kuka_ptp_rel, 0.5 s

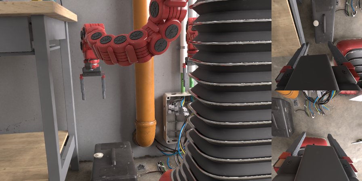R joints 3 8 -35 25 -73 -39 -12, 513 -37 527, 0 0 -100, 0 -100 0, 80. L joints 22 8 32 24 66 -39 -15, 425 464 509, 0 0 -100, 0 -100 0, 80. Torso joints 381. Camera -775 383 789, 97 -9 -21, -10 -99 -3

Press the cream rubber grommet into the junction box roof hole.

R: PTP_REL {A1 -0.95, A2 0.28, A3 0.22, A4 0.31, A5 -0.33, A6 -0.42, A7 -0.44}
L: PTP_REL {A1 1.03, A2 0.29, A3 -0.39, A4 0.32, A5 -0.07, A6 -0.48, A7 0.31}
SET_torso({t1 -32.0})
